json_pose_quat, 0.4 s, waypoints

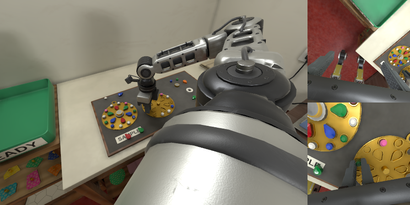R 301 -400 813, 0 0 -100, 26 -96 0, 12. L 463 -13 1089, 0 0 -100, 0 -100 0, 110. Base. Head -60 45. Camera 81 -70 1252, 35 -61 -71, -87 -50 0
{"right": {"position": [0.301, -0.400, 0.813], "rotation": [0.000, -0.991, -0.132, 0.001], "gripper": 0.012}, "left": {"position": [0.463, -0.013, 1.089], "rotation": [0.000, -1.000, 0.000, 0.000], "gripper": 0.110}, "base": [0.000, 0.000, 0.000], "head": [-1.047, 0.787]}

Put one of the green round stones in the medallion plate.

{"right": {"position": [0.301, -0.400, 0.809], "gripper": 0.000}, "left": {"position": [0.462, -0.013, 1.089]}, "head": [-1.045, 0.787]}
